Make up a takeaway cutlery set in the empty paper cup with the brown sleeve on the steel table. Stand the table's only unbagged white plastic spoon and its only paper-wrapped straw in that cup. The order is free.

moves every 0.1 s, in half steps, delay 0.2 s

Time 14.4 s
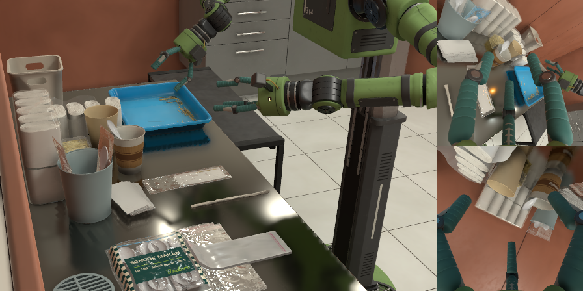C527 R462641633431564467571570489102e501599721 L505622545406517528490404525051e624593512

L549648523532432472500e505614562
L560654534525438460496
L571650548519450450500
L576640557515460445497
R500500500 L576622565512472444500
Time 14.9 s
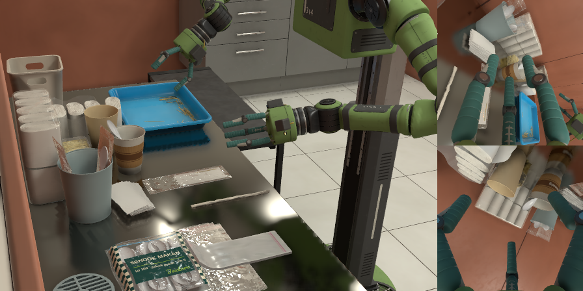C527 R462641633431565467571570489102e501599722 L511646547403522487479402494035e625615522

L571604564509480450500
L556576552506488459500
L540550537503494472500
L522528521502496483500
L510512510501498492497
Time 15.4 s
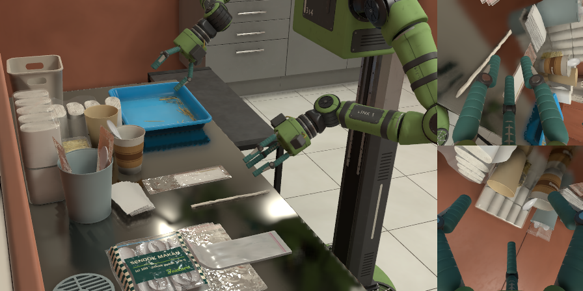C527 R462641633431565467571570489102e501599722 L525670559421554471450416479032e625628534

L502504503
L500500500500500500500
hold
hold
hold
hold
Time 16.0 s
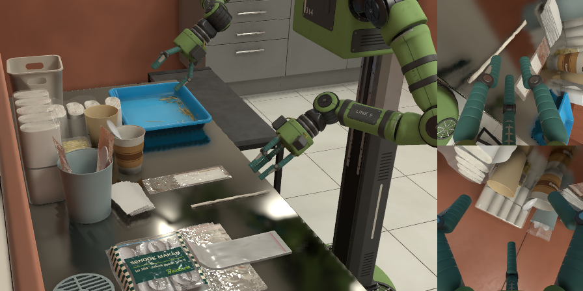C527 R462641633431565467571570489102e501599722 L528674561426560470444420478029e625630536

L493512498
L488524494
L483544491
L483556491
L487558493
L492550496
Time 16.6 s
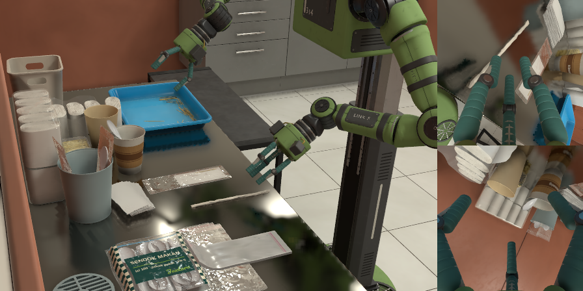C527 R462641633431565467571570489102e501599722 L526678561426560470444420478029e624631537

L496534498
L499522498500500500494
L498516501
L500516500500500500486
L500514500
